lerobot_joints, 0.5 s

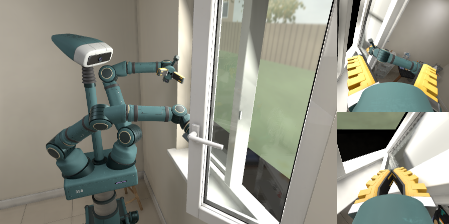R joints -49 64 32 59 82 -56 33, 503 435 1318, 81 39 -44, 59 -50 63, 0. L joints 49 -47 -25 113 61 87 112, 151 397 1527, 98 -21 -7, -17 -92 36, 87. Torso joints 192. Camera 1244 -7 1807, -87 31 -38, 33 94 0
{"right_j1.pos": -49.0, "right_j2.pos": 63.9, "right_j3.pos": 32.5, "right_j4.pos": 59.0, "right_j5.pos": 82.5, "right_j6.pos": -56.1, "right_j7.pos": 33.3, "right_grip.pos": 0, "left_j1.pos": 49.2, "left_j2.pos": -47.3, "left_j3.pos": -25.2, "left_j4.pos": 113.3, "left_j5.pos": 61.0, "left_j6.pos": 87.0, "left_j7.pos": 111.8, "left_grip.pos": 100, "t1.pos": 192.3}

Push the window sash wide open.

{"right_j1.pos": -37.6, "right_j2.pos": 54.0, "right_j3.pos": 33.4, "right_j4.pos": 75.1, "right_j5.pos": 80.1, "right_j6.pos": -45.9, "right_j7.pos": 34.4, "right_grip.pos": 0, "left_j1.pos": 49.3, "left_j2.pos": -47.4, "left_j3.pos": -25.0, "left_j4.pos": 113.4, "left_j5.pos": 61.1, "left_j6.pos": 86.8, "left_j7.pos": 111.9, "left_grip.pos": 100, "t1.pos": 192.3}
